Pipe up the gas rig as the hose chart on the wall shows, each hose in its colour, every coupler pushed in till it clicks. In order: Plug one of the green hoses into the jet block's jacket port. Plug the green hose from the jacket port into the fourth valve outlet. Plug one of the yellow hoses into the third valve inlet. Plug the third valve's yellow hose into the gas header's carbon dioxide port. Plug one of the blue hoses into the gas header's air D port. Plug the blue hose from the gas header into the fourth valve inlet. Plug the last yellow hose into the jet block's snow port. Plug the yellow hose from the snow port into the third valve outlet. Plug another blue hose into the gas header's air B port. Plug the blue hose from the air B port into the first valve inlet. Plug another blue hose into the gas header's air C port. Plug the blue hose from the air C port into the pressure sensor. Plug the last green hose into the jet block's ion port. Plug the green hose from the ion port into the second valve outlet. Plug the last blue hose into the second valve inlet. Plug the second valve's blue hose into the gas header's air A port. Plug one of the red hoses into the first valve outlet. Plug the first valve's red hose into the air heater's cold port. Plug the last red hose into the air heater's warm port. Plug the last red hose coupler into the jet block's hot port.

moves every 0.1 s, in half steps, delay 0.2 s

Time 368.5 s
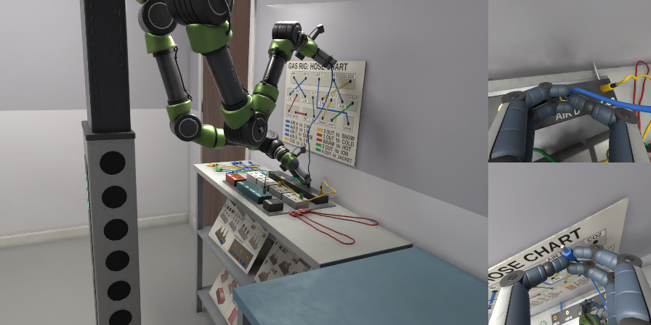C514 R575495598584547527516527405000t500492629i512513632m488502629e500543525 L565608605570571493512479403000t500506628i512491630m488501627e446554595

L492490498t500509502i500494500m500485504
L475486501t500512502i500492500m500485504
R495498493499500502500 L454480501t500513503i500491501
R498510474498502508500 L431470503t500506502i500496501
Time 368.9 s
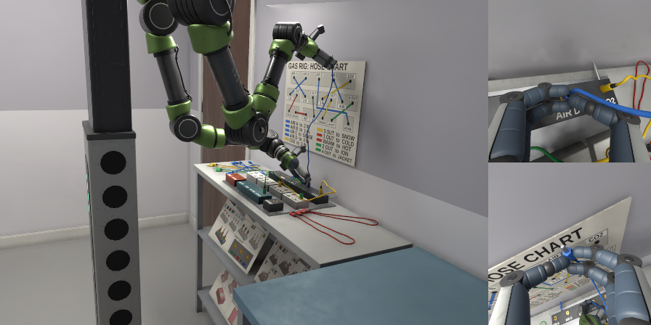C514 R575496599584547527516527405000t500492629i512513632m488502629e500544525 L565608605569572494513479403002t500510627i512490630m488492629e445555594

R499526453495506515500 L417458505t500501500
R501546427493508523500 L411448506
R503560407491512531500 L413438507
R504568396491514536500 L410428510t500499500
